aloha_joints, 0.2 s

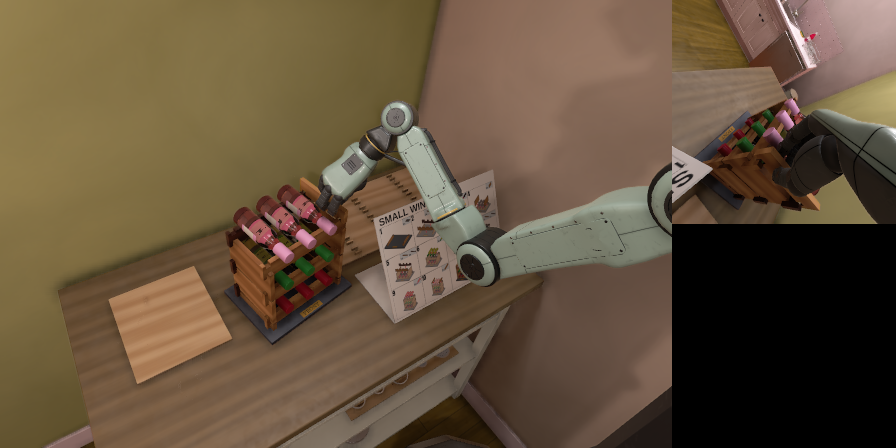R joints -21 29 96 38 -105 -87, 582 319 290, 34 13 -93, -46 89 -4, 6, tips 20 44 148, 31 69 150, 8 69 150, -13 51 68. Torso joints 833. Base. Camera -182 585 1012, 68 -24 -70, -28 -96 6
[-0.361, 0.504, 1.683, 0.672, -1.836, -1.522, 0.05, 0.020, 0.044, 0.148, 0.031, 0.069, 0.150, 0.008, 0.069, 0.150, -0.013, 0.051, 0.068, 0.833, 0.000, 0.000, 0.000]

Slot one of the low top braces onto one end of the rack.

[-0.361, 0.498, 1.672, 0.669, -1.823, -1.532, 0.00, 0.023, 0.066, 0.140, 0.029, 0.057, 0.145, 0.007, 0.055, 0.143, -0.013, 0.051, 0.068, 0.833, 0.000, 0.000, 0.000]
